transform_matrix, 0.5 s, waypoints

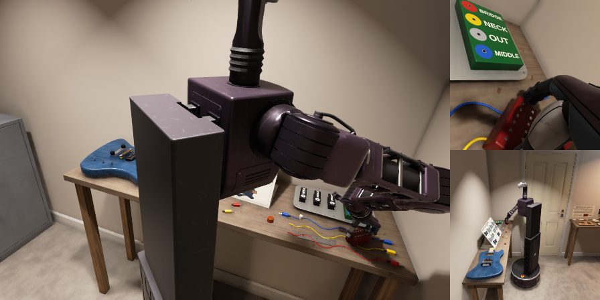R 536 -120 37, 0 0 -100, 97 -24 0, 81, tips 13 -8 104, 20 87 105, 5 87 106, -8 34 55, -18 33 50. Base. Camera -259 -413 657, 50 75 -44, 85 -53 7
matrix: 0.237 0.971 -0.001 0.536 0.971 -0.237 0.001 -0.120 0.001 -0.001 -1.000 0.037; gripper: 0.081; thumb: 0.013 -0.008 0.104; index: 0.020 0.087 0.105; middle: 0.005 0.087 0.106; ring: -0.008 0.034 0.055; little: -0.018 0.033 0.050
base: 0.000 0.000 0.000

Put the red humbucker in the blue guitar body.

matrix: 0.236 0.972 0.002 0.536 0.972 -0.236 0.002 -0.120 0.003 0.001 -1.000 0.036; gripper: 0.068; thumb: 0.013 0.001 0.105; index: 0.020 0.079 0.105; middle: 0.005 0.082 0.105
